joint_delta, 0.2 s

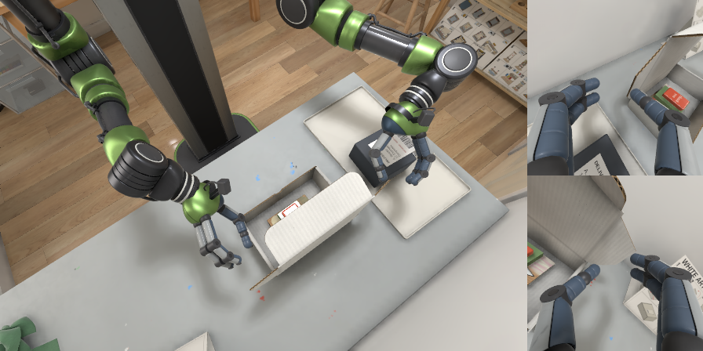R joints 0 -12 113 30 -68 19, 571 -162 972, 94 5 -35, 30 -66 69, 42, tips 0 -30 146, 12 29 147, -12 29 147. L joints 19 17 75 69 -105 15, 640 199 959, 65 -59 -47, -67 -74 0, 43, tips 0 30 146, 12 -30 147, -12 -29 147. Torso joints 702. Base. Camera 667 -133 1497, -34 17 -92, 58 81 -6

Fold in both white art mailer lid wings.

R650624367736281450499t500500500i500500500m500500500 L500500500501500500499t500500499i500500500m500501499 B500500500
